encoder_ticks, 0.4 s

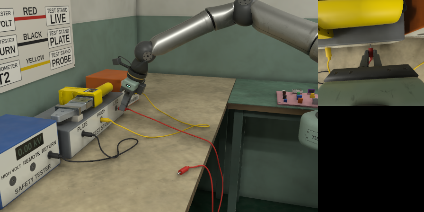R joints -97 -67 -127 75 -70 44 31, 461 -587 58, 25 -31 -92, -73 -68 3, 13. Torso joints 481. Base. Camera 976 501 439, -50 -81 -30, -85 52 0
944,1284,602,2898,1256,2550,2402,13,481,0,0,2048

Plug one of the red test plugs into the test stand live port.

930,1266,606,2859,1261,2560,2382,0,481,0,0,2048
